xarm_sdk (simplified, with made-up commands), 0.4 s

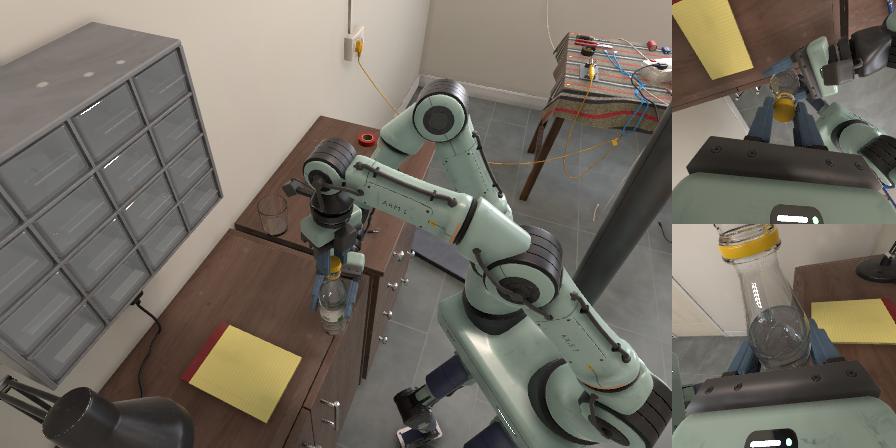R 296 -200 925, 54 77 -34, 82 -58 0, 60. L 287 -216 1061, 0 0 -100, -95 -30 0, 30. Camera 457 218 1668, -26 -63 -74, -93 38 0
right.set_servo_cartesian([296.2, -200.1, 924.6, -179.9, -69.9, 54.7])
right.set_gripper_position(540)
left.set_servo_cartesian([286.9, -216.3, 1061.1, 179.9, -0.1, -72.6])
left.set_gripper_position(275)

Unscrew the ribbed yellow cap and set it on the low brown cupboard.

right.set_servo_cartesian([288.6, -228.0, 925.9, -179.9, -69.9, 50.2])
right.set_gripper_position(510)
left.set_servo_cartesian([286.0, -224.2, 1072.2, 179.9, -0.1, -83.2])
left.set_gripper_position(215)
